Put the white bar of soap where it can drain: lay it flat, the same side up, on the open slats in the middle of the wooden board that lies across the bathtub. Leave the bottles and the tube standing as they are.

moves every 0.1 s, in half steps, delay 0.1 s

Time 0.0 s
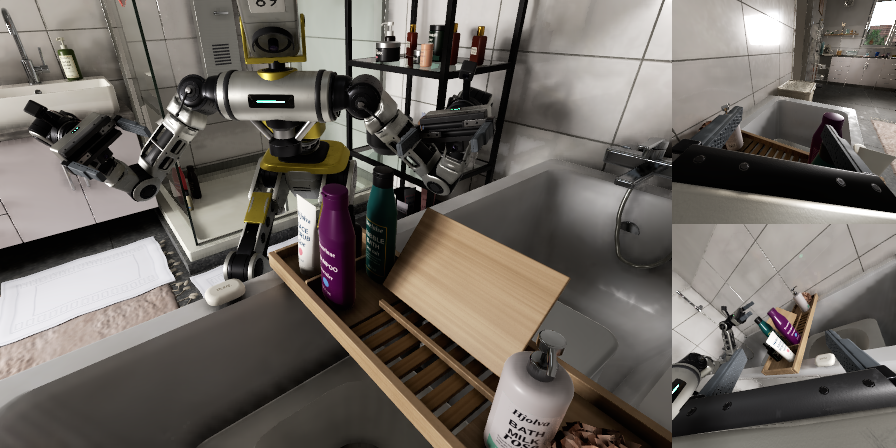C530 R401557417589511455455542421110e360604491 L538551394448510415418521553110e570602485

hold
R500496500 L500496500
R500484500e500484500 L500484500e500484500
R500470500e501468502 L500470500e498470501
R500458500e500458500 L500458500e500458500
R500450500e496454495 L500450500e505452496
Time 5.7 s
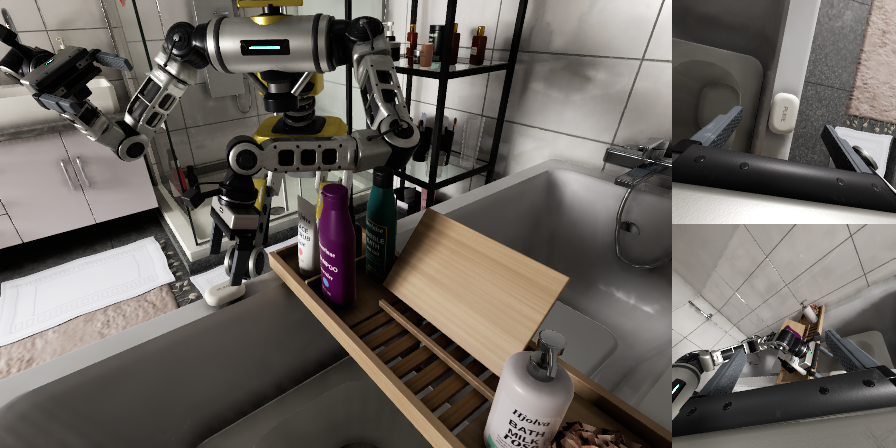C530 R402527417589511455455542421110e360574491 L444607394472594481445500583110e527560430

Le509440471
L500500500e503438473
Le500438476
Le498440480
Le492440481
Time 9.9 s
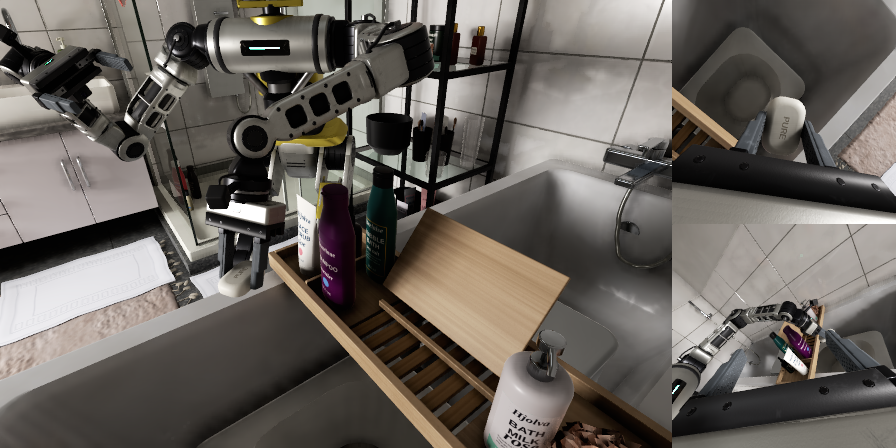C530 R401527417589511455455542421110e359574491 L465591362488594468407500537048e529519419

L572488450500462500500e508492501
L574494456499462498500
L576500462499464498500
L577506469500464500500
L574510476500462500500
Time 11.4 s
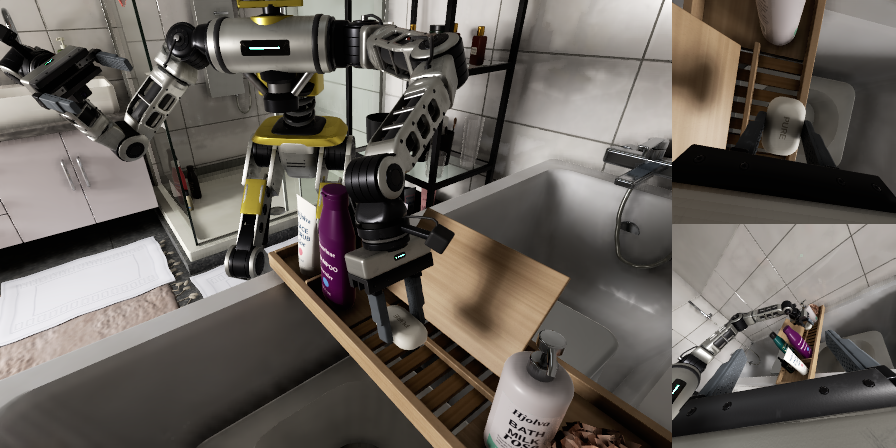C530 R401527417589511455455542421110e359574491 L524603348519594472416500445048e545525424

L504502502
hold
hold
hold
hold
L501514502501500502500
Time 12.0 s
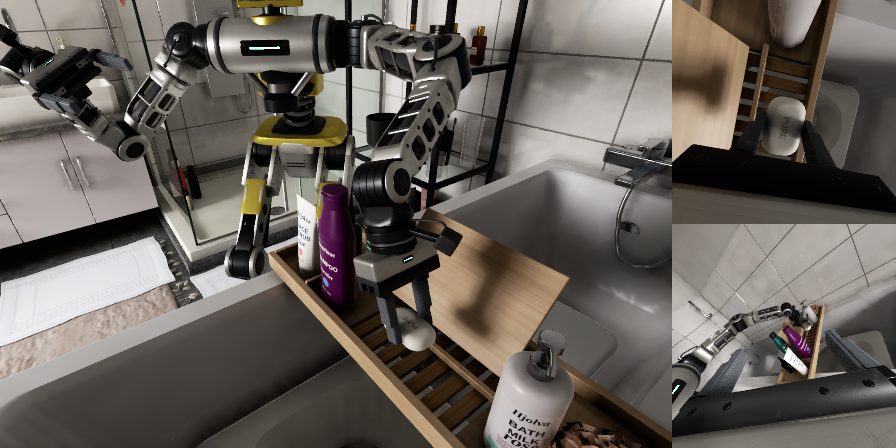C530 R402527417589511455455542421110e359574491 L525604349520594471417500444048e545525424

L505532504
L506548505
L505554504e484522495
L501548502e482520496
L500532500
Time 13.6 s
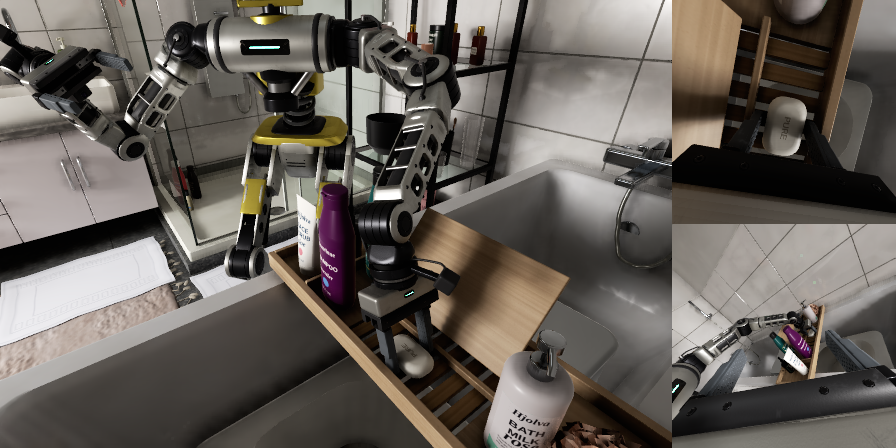C530 R402527417589511455455542421110e360574491 L526619350518594472417500444059e541533423

L499474498
L500452500
L502432499
L500418497500500500506
L500410500
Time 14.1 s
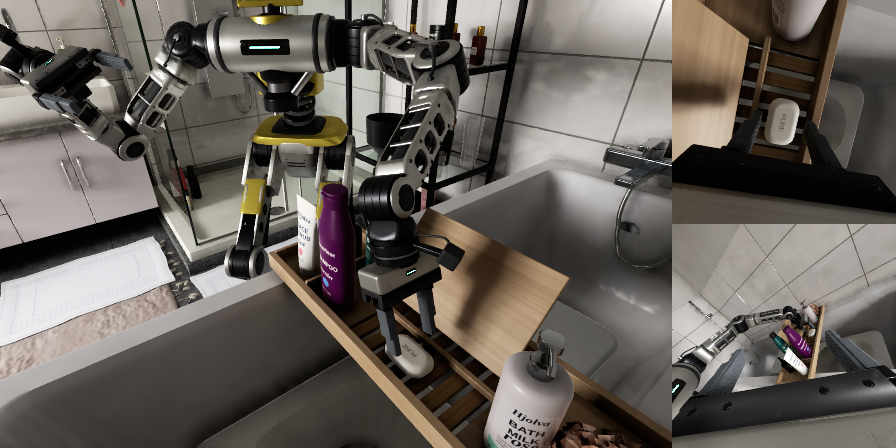C530 R402527417589511455455542421110e360573491 L526607350518594472417499444059e545527424

L501408502502500499522
L500412500
L499426498500500500522
L500446500
L502468499
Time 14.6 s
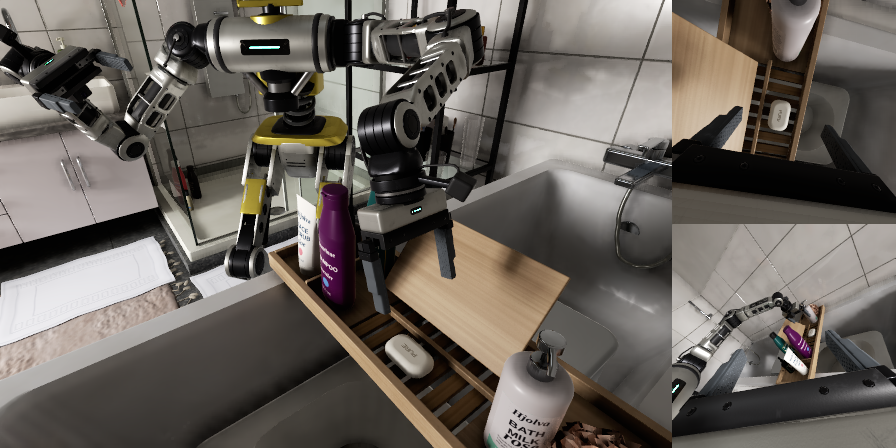C530 R402527417589511455455542421110e360574491 L526583350519594472417500444110e550515426

L500488500
hold
L500500500
hold
hold
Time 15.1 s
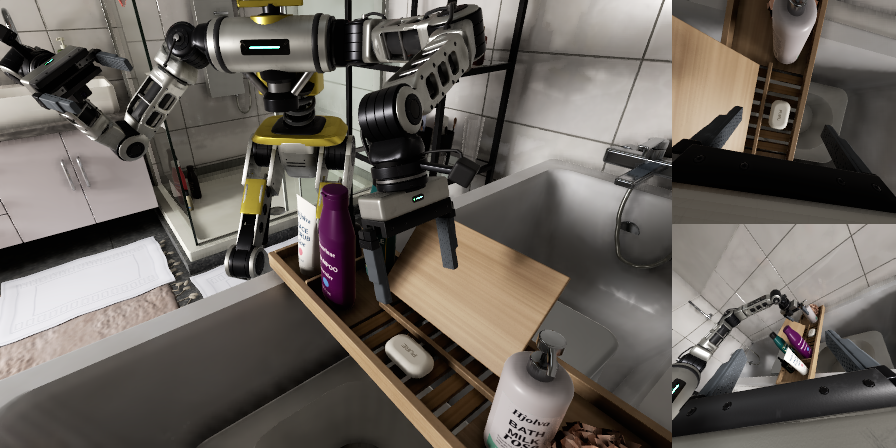C530 R402527417589511455455542421110e360574491 L526582350519594472417500444110e550514426

hold
hold
hold
hold
hold
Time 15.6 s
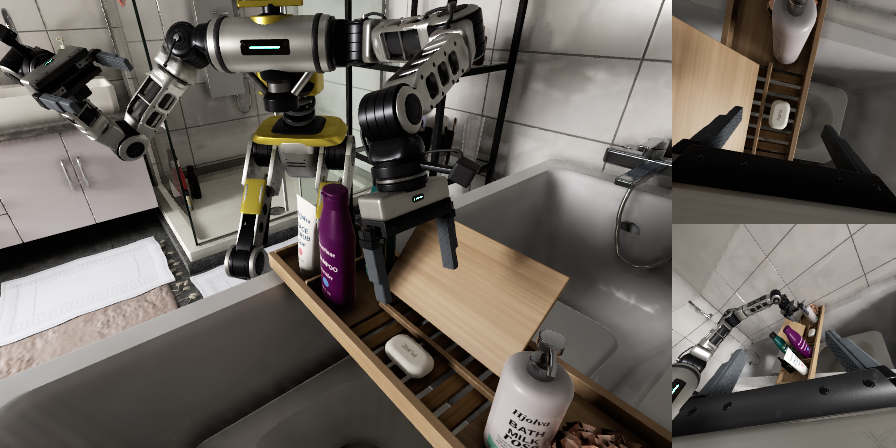C530 R402527417589511455455542421110e360573491 L526582350519594472417500444110e550514426

done
